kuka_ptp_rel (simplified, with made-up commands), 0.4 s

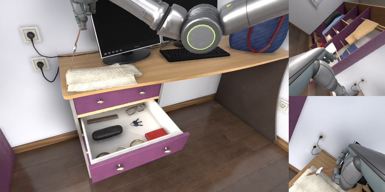R joints 57 10 63 -30 -80 48, 908 -319 1009, 24 -23 -94, 70 -63 34, 3, tips 21 41 128, 22 70 130, 7 54 75, -12 51 67, -26 50 60. L joints 3 36 103 71 -21 56, 665 368 968, 54 -84 -7, -84 -54 3, 114, tips 18 13 147, 25 -124 148, 5 -124 149, -15 -125 145, -33 -123 122. Torso joints 742. Camera 436 261 1169, 28 -78 -56, -94 -35 3

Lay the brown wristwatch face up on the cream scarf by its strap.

R: PTP_REL {A1 -2.58, A2 0.47, A3 1.88, A4 0.17, A5 0.97, A6 0.05}
R: GRIP(0.0)
L: PTP_REL {A1 0.03, A2 -0.03, A3 0.00, A4 -0.11, A5 -0.04, A6 0.07}
